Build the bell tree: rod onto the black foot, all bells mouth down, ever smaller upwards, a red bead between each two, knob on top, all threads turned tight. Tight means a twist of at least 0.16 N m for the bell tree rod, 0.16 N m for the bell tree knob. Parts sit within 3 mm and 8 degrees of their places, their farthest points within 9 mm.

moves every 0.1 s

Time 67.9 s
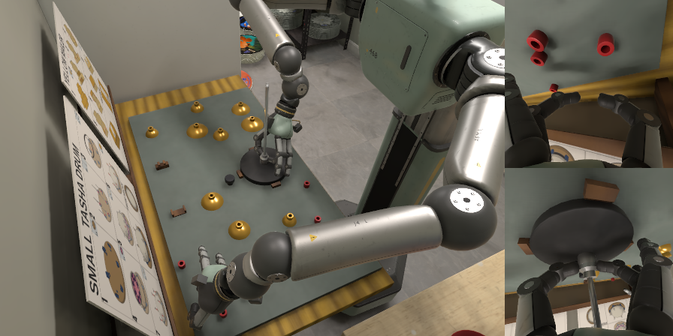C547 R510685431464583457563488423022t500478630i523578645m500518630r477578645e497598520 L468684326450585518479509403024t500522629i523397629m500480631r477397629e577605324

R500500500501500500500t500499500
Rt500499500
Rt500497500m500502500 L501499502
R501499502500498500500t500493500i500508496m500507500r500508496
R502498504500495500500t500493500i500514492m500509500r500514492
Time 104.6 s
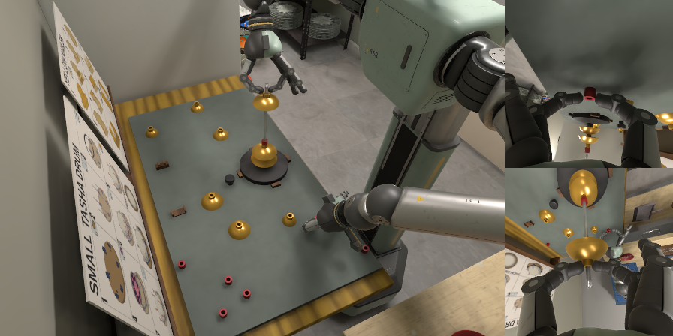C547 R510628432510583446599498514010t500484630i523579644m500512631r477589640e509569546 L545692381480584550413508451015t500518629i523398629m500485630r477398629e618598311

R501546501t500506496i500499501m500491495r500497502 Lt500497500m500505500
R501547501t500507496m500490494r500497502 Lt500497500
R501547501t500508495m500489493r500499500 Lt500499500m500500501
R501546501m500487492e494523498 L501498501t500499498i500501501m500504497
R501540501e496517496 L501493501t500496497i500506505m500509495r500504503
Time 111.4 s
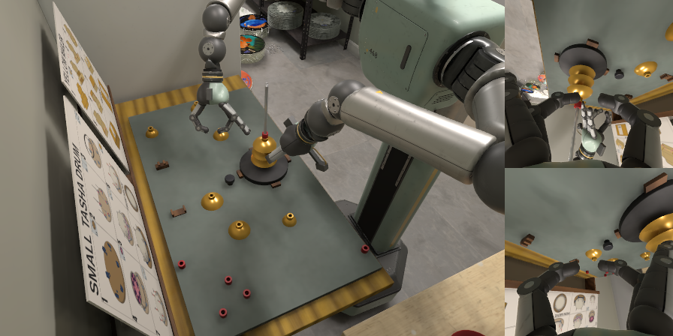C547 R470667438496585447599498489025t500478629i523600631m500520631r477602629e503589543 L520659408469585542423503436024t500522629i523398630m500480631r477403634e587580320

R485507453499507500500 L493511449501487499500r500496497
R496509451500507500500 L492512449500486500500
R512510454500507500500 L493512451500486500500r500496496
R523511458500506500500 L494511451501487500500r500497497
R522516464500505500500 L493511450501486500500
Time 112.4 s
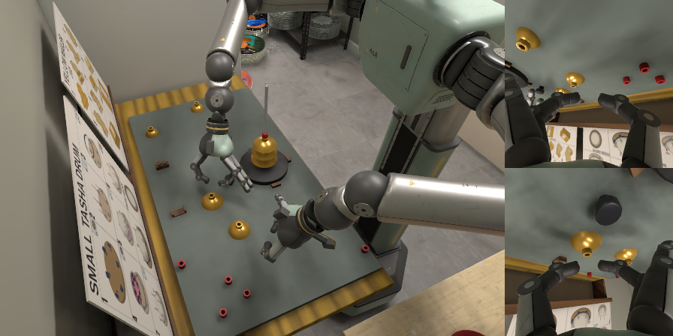C547 R473681403489585448596496473025t500478629i523600631m500520631r477602629e496597511 L509672352453585525464507407024t500522629i523397629m500480631r477398629e612590312

L493510452501486500500e502504500
L492511455501487500500e498504500
L490515466500490500500
L488518478500493500500
L490517490
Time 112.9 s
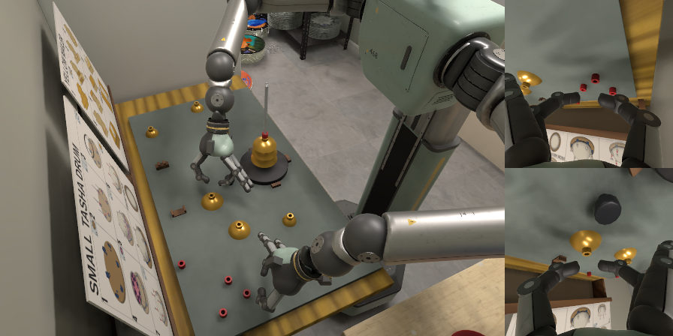C547 R473681403489585448596496473025t500478629i523600631m500520631r477602629e496598511 L503680331450585516484509402024t500522629i523397629m500480631r477398629e611593312

L492511499
L497505502
hold
hold
hold
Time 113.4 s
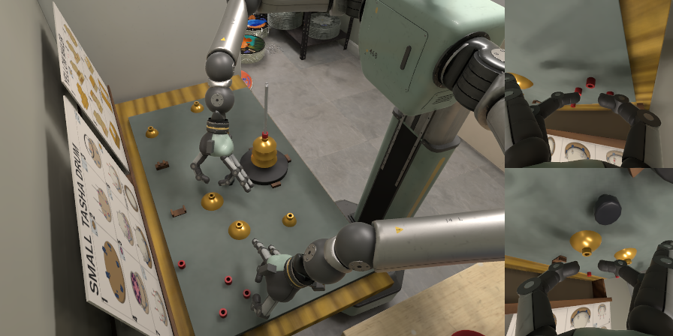C547 R473681403489585448596496473025t500478629i523600631m500520631r477602629e496598511 L501684330449585516484509402024t500522629i523397629m500480631r477398629e608594312

hold
hold
R500500502 L500498502
L499498503
R500499503
hold
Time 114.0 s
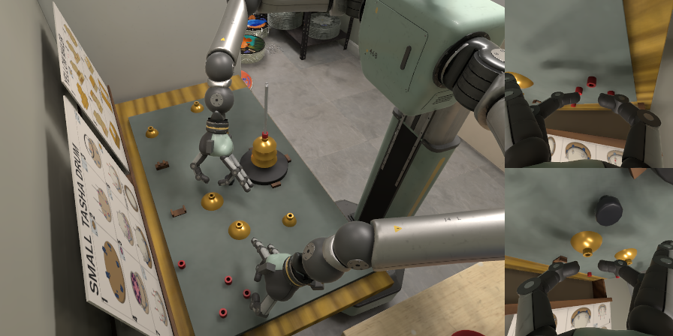C547 R473681404489585448596496473025t500478629i523600631m500520631r477602629e496598512 L501684331449585516484509402024t500522629i523397629m500480631r477398629e607594312

hold
R501499501
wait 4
R500504498
R500509495
R499513494
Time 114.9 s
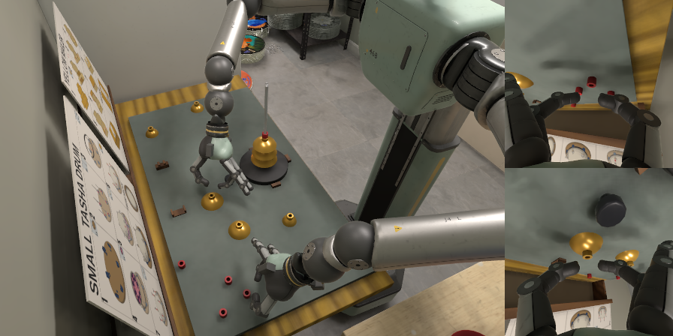C547 R472684402489585448596496474025t500478629i523600631m500520631r477602629e496599510 L501684331449585516484509402024t500522629i523397629m500480631r477398629e608594312

R498514494
R499512494
R500509495
R500505498
Rt500502500i500502498m500498500
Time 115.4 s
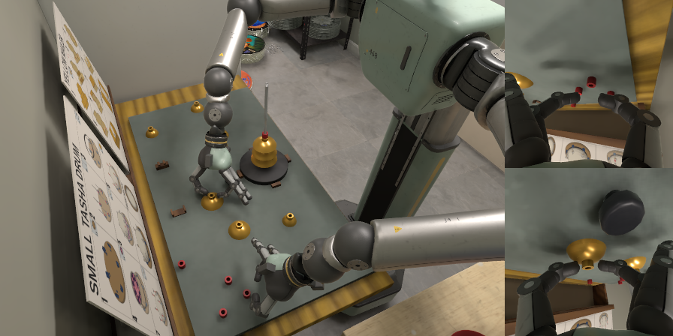C547 R472689399489585448596496474025t500478629i523600631m500520631r477602629e497603506 L501684331449585516484509402024t500522629i523397629m500480631r477398629e608594312

Rt500506500m500495500
Rt500509500m500495500
Rt500504500m500495500
Rt500503499m500494499
Rt500498499m500499499
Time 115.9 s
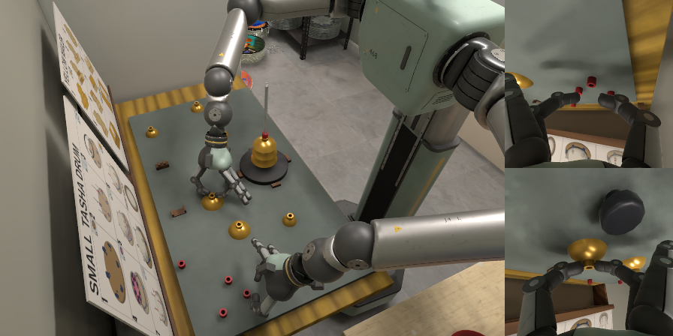C547 R472689399489585448596496473013t500484630i523600632m500514631r477602629e497603506 L501684331449585516484509402024t500522629i523397629m500480631r477398629e608594312

Rt500500498i500502498m500497498r500499501
Rt500503497i500499501m500494496r500496504
R500498502t500505497i500496504m500492495r500494505
Ri500494505m500493497r500494505
R501497501i500493505m500494498r500494505
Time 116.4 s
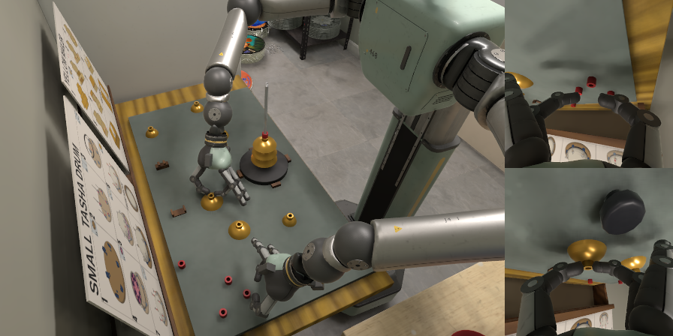C547 R471689399489585448596496473011t500484628i523595636m500512629r477597634e497603506 L501684331449585516484509402024t500522629i523397629m500480631r477398629e608594312

R501492501t500503499i500494504m500496499r500494505
R501485501r500493505
R501474502t500504499i500496503m500495498
R502463503500499500500i500495503
R505453506500498500500t500504498i500496502r500496502e499472506 Le498500500
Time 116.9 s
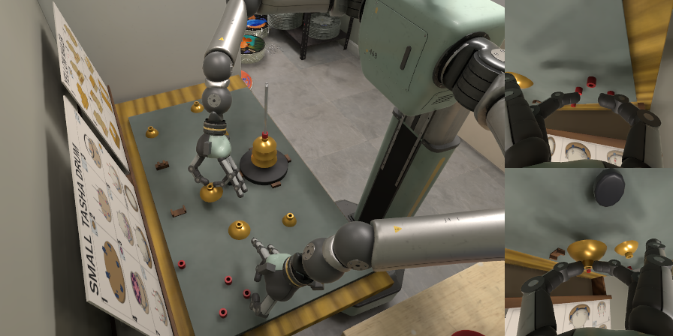C547 R472676399489585448597496474011t500484629i523587641m500512630r477589640e496597508 L501684331449585516484509402024t500522629i523397629m500480631r477398629e608594312

R510448510500496500500t500505497i500499500m500493496r500495503
R513445512500494501500t500506497i500498501m500492496r500495503
R514448514501493500500i500496502m500490495r500495503
R514448514500493500500t500507496i500495503m500489494
R515447514500493500500t500508495m500488493
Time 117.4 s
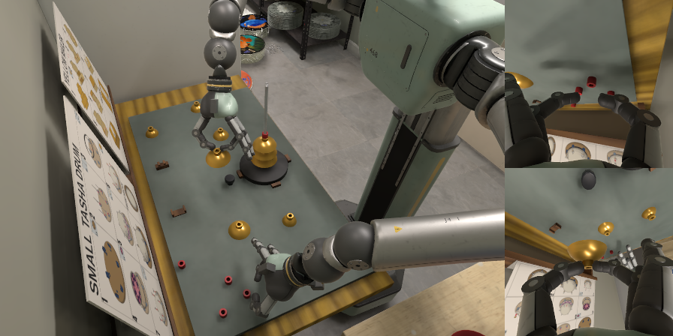C547 R479647405495584447599497485010t500484629i523582644m500512630r477582644e498581516 L501684331449585516484509402024t500522629i523397629m500480631r477398629e607594312

R515448515500493500500i500497501e507472512
R516447515500493500500i500499500e508472511
R516449516500493500500i500499500e509473511
R518449517500493500500i500498501e509475511
R521454520500493500500e510478514
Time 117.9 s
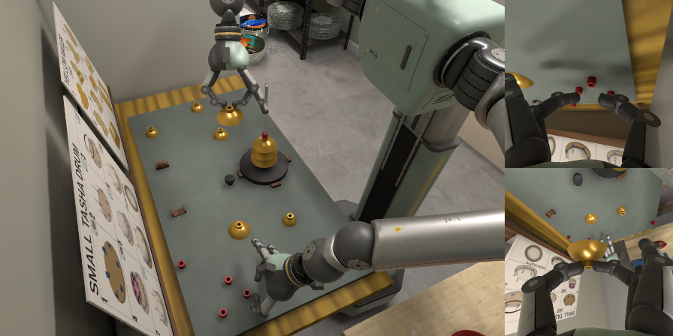C547 R488620413501584446600498498010t500484629i523579645m500512630r477582644e502567524 L501684331449585516484509402024t500522629i523397629m500480631r477398629e608594312

R525457524500493500500e510482517
R530462528500493500500e511486521
R533469530500492500500
R532477530500493500500
R529483527501494500500
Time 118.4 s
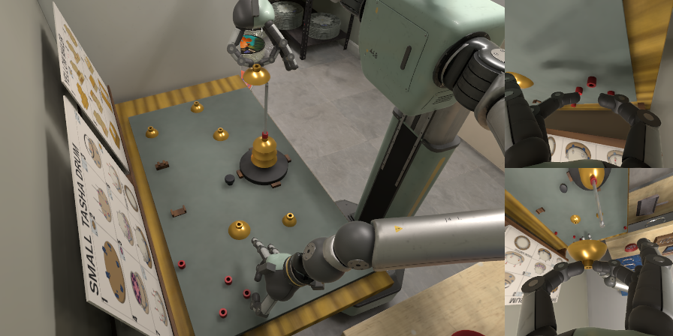C547 R504603427507584447599498511010t500484629i523578645m500512630r477582644e509560537 L501684331449585516484509402024t500522629i523397629m500480631r477398629e608594312

R521490520501496500500
R513495513500497500500
R507498506
R503499502
hold
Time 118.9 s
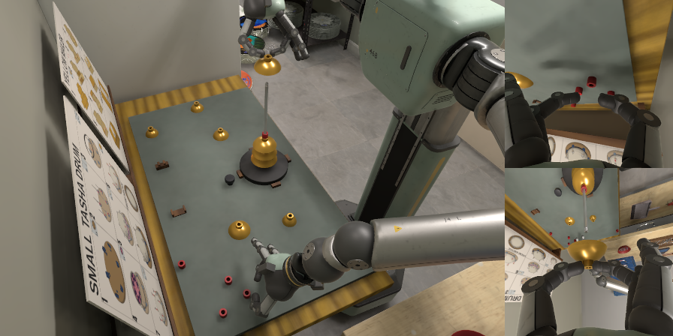C547 R509601432509585447599498515010t500484629i523578645m500512630r477582644e511560542 L501684331449585516484509402024t500522629i523397629m500480631r477398629e607594312

hold
hold
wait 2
R501505502499500499500 L498504501
R501512502497500499500 L495509502
R500522503495500500500 L492513502
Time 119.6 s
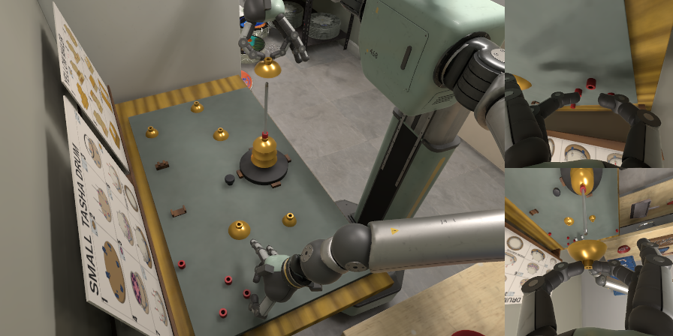C547 R509603431510584446599498515010t500484629i523578645m500512630r477582644e510562543 L500686331449585516484509402024t500522629i523397629m500480631r477398629e606595312

R500529503494500500500 L491513503
R500527503495500500500e499519513 L493512503
R501519502497500500500t500507496m500490495 L495508502
R502513501t500506496i500499500m500491495 L498504501
R502513501t500504498m500495498r500499500 Lt500498500m500502500
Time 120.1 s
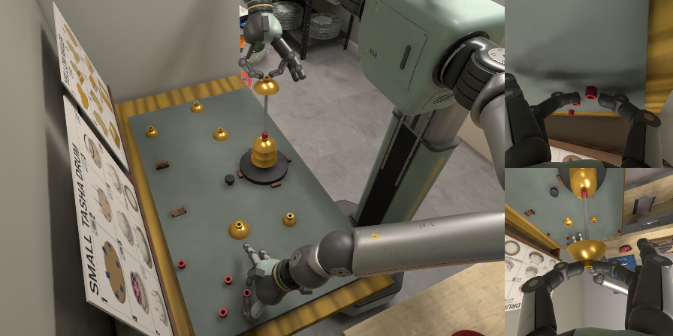C547 R509616432510580440599499515010t500484629i523578645m500512630r477582644e510571549 L496692332449585516484509402024t500522629i523397629m500480631r477398629e601597313

R501520501i500501499r500500499 Lt500495500m500505500
R501530501i500502499 L501499501499500500500t500495500m500505500
R500539502r500499500 Lt500496500m500505500
R501545502 Lt500497500m500505500
R501549501e496521500 Lt500497500m500504500
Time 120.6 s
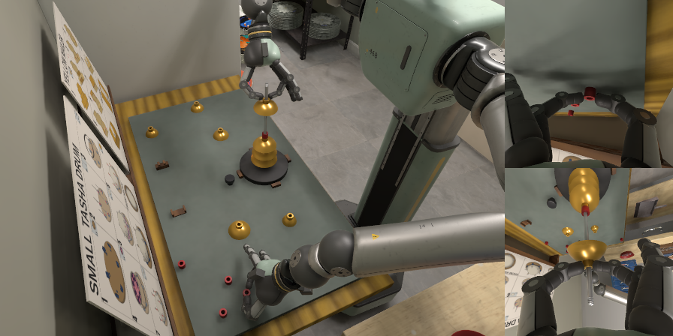C547 R509634432510580441599498515010t500484629i523579645m500513631r477581644e508580550 L496692331449585515484508402014t500517629i523397629m500486631r477398629e601597313

R501549501t500504497m500493496r500499501 Lt500500499m500502499e497498501
R501542501t500505497m500492496r500498501 L501498500t500498497i500502502m500506496r500503503
R502535502m500491495 L500497501t500495496i500506505m500510493r500506505
R501524502t500506496i500499500m500489494 L501494501t500492496i500508506m500512493
R501513501t500505497m500491495 L501487501i500507506m500512494r500506505
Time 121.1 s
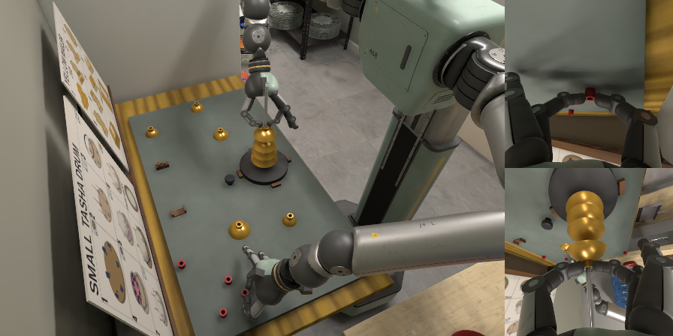C547 R510655432510580440599499514010t500485629i523578645m500513631r477579645e506590550 L496691331449585515484508402011t500517629i523403634m500488630r477402633e601596313

R501506501t500502499i500500501m500497499 L501476501i500506505r500506505
Rt500499500i500501500m500501500r500501500 L501466503i500507505r500507505
L502462512500502500500r500507505
R501499502t500498500m500502500 L503464523500505500500e502485500
R500498506t500497500i500506497m500503500r500505497 L504466533500508500500i500499499r500505503
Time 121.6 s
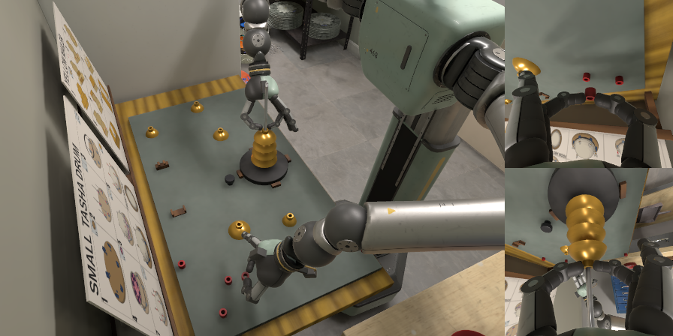C547 R510657432510580441599499514011t500484629i523579645m500513631r477580645e506591550 L496676335449585516482508402011t500517629i523414642m500488630r477410639e604590313

R499496513t500494500i500514492m500506500r500513492 L506468541500510500500
R497494525t500495500i500514492m500506500r500514492 L506470545500510500500
R495493534i500513491r500513491 L506470545499510500500t500492495r500503501
R493494536500502500500i500512491r500511492 L506470546499510500500
R493495532500505500500i500509493r500509493 L506470544500510500500r500503501e488485505
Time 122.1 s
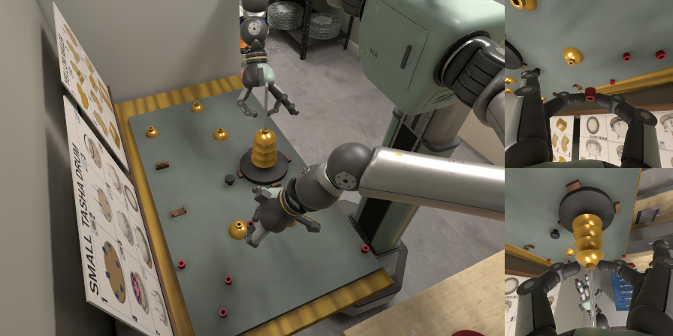C547 R507654446509580440599499513024t500479629i523596634m500520631r477596634e514590562 L500658359453585525463507407011t500517629i523416643m500488630r477417643e603584314

R492496522500509500500i500506495 L506471543500510500500r500504502e487482506
R491497514501513499500 L506471543500511500500r500505502
R490497510501516499500 L506471543500511500500
R489497510501518499500i500501499 L506470543500510501500
R489497510501519499500 L507471544500510500500
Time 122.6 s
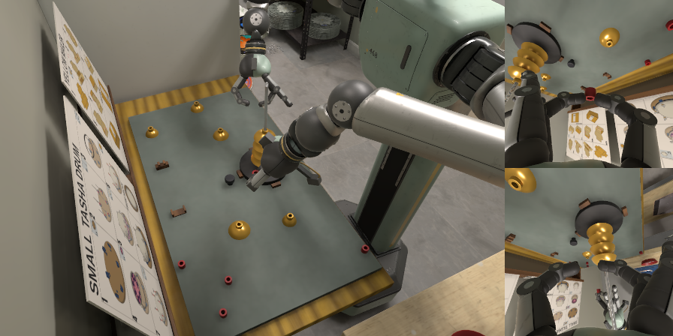C547 R502653454495580441599497488025t500478629i523602629m500520631r477602629e521591570 L503642383458585533446506416011t500517629i523416643m500488630r477422645e596576317

R489498510501519499500 L506470544500510500500
R490501510501518499500 L506470543500510500500e481478514
R490503509501518500500e500497500 L506470544500511500500
R491505508501518500500e498496498 L506470544500511500500
R492506507501519499500 L507470544500510501500
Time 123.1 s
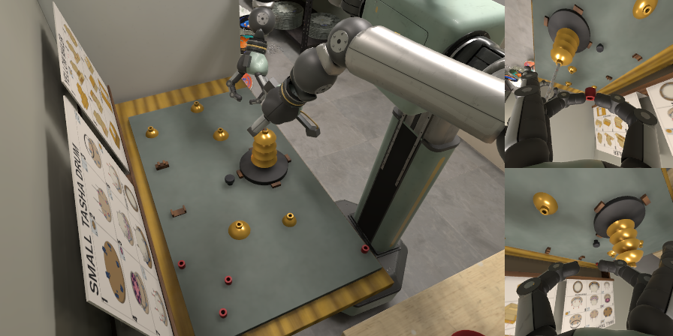C547 R495654460477581447589496455025t500478629i523602629m500520631r477602629e522590571 L507627406465585540431506428011t500517629i523416643m500488630r477422645e586564325

R493508507501519499500 L507470543500510501500
R494510506501518499500 L506471542500510500500
R494513506501518500500 L505473539500509500500
R494514506501519500500 L505478533500508500500
R494514505501519499500 L504484522500506500500
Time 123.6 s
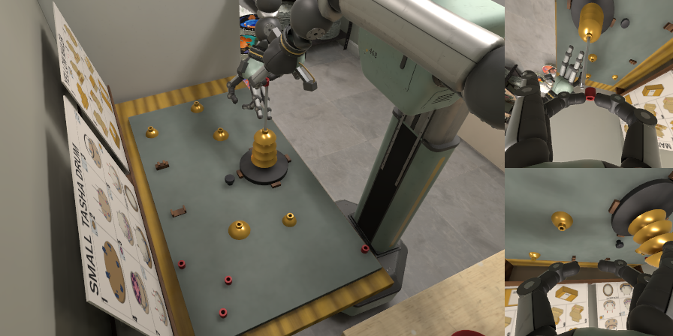C547 R491661464462583459568495427025t500478629i523602629m500520631r477602629e517591566 L510612428472585544420505441011t500517629i523416643m500488630r477422645e576555336

R494513504501518499500 L504490513
R495512504501518499500 L503495505501501501500
R495513504501519499500 L502498501
R494514504501519500500e485496473
R494514504501518500500e484486469
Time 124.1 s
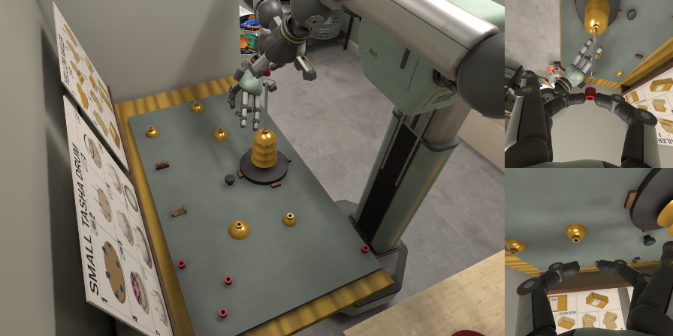C547 R487669467452584476538495408025t500478629i523602629m500520631r477602629e509590554 L511610432473585546418505443011t500517629i523416643m500488630r477422645e575553338

R494512504501517499500e486485470
R494512504501516499500e488486470
R492517503501513499500e491490476 Lm500511495
R490520502500509500500e493498481
R491517501500505500500e496503490
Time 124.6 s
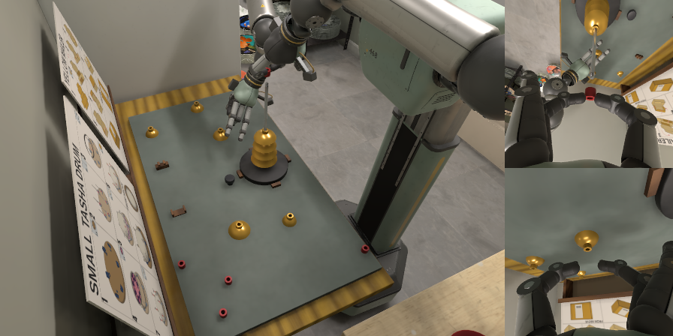C547 R482678469449585490513496401025t500478629i523602629m500520631r477602629e503585540 L511610431473585546418505443011t500517629i523416643m500488631r477422645e575553338

R494511500
R497506500
hold
hold
hold
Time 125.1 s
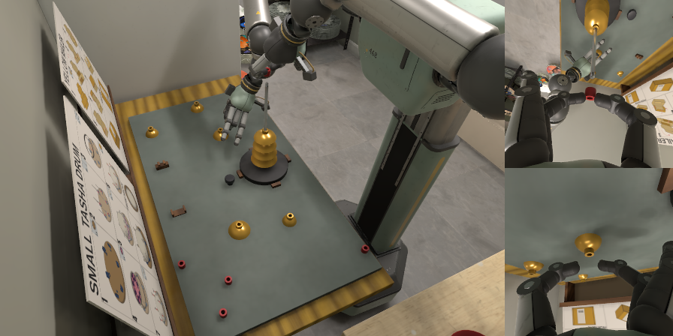C547 R480681469449585491512496401025t500478629i523602629m500520631r477602629e502586540 L511610432473585546418505443011t500517629i523416643m500488631r477422645e575553338

hold
hold
R502499499 L502500499
R502498498
L502500499
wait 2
